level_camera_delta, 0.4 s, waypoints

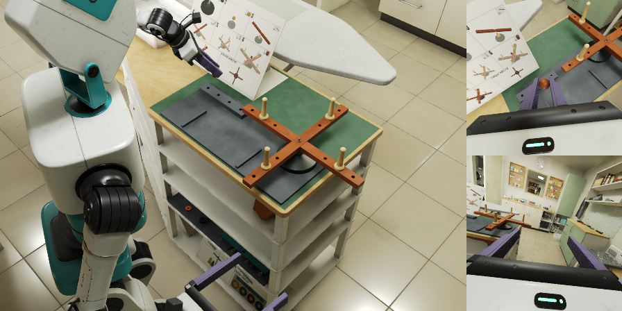R 49 912 506, 75 7 65, 66 -12 -74, 128. L -57 950 1271, 59 79 18, 30 0 -95, 26. Base. Camera 1143, 0 73 69, 100 0 0

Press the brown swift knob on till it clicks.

R500500500 L619482390500537500474 B500500500
